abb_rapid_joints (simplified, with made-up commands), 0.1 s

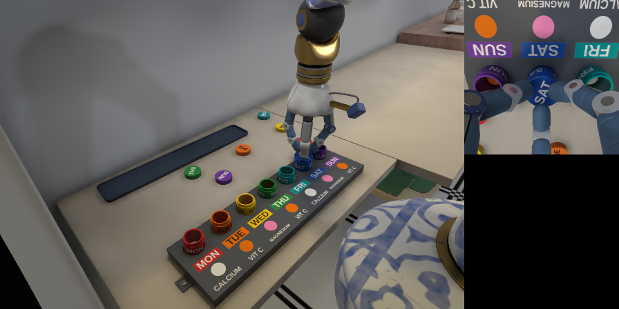R joints 7 21 -11 127 7 32 -83, 403 -99 65, 0 0 -100, 50 86 0, 17, tips 0 -18 146, 14 8 146, -13 8 146. Torso joints 511. Base. Camera 132 347 395, 62 -55 -56, -69 -72 -5
MoveAbsJ [6.7,21.3,-10.7,127.3,7.5,31.7,-82.8], v10, fine, tool0;
g_MoveTo 17.1;
Set_thumb [0.0,-18.1,146.3];
Set_index [13.9,8.1,145.7];
Set_middle [-13.5,7.7,145.9];
Set_torso [510.9];
Set_base [0.0,0.0,0.0];

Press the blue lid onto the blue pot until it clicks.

MoveAbsJ [6.9,21.8,-10.5,127.4,7.7,31.1,-83.1], v20, fine, tool0;
g_MoveTo 46.7;
Set_thumb [0.0,-32.1,146.3];
Set_index [26.7,15.0,146.2];
Set_middle [-27.2,16.1,146.7];
Set_base [-0.2,-0.2,0.0];
